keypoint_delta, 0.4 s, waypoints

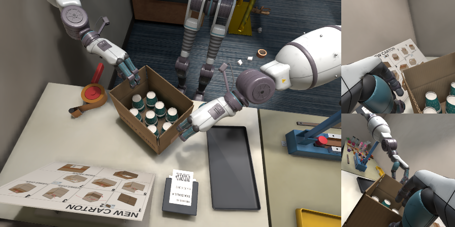R -138 567 429, 35 88 -31, 65 -47 -60, 50, tips 22 23 153, 30 93 154, 6 93 154. L 66 581 240, -43 90 0, 65 31 70, 10, tips 21 -42 153, 30 -72 154, 6 -74 154. Base. Camera 784, 3 89 45, 100 -3 0

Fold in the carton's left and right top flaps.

R500500504500499497500498497t500500500m500500500 L499499503498498496504501502t500498500i500498500m500501500 B500500500
